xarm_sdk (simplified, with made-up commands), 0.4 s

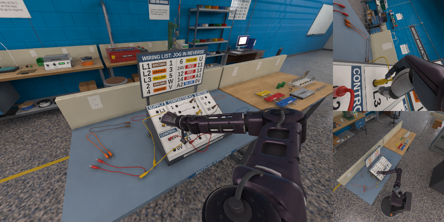R 488 -406 172, 60 -31 -74, 75 52 39, 13, tips 13 20 105, 13 56 105, 5 36 63, -8 34 55, -18 33 50. Base. Head -43 35. Camera 114 -64 610, 60 -56 -58, -69 -73 0
arm.set_servo_cartesian([488.2, -406.1, 172.2, 151.9, 33.0, 108.6])
arm.set_gripper_position(141)
arm.move_thumb(13.0, 20.0, 104.8)
arm.move_index(13.3, 55.6, 104.9)
arm.move_middle(4.7, 36.3, 62.8)
arm.move_ring(-8.3, 33.7, 55.1)
arm.move_little(-18.0, 32.8, 49.9)
base.move(0.0, 0.0, 0.0)
head.move(-43.2, 35.1)

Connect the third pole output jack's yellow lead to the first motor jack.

arm.set_servo_cartesian([477.9, -398.4, 188.6, 151.8, 31.5, 108.3])
arm.set_gripper_position(158)
arm.move_thumb(13.3, 19.9, 104.8)
arm.move_index(12.3, 58.2, 105.9)
arm.move_middle(5.7, 37.3, 62.8)
arm.move_ring(-8.3, 33.8, 55.1)
arm.move_little(-17.4, 32.3, 49.9)
base.move(-0.2, 0.1, 0.0)
head.move(-43.1, 35.1)
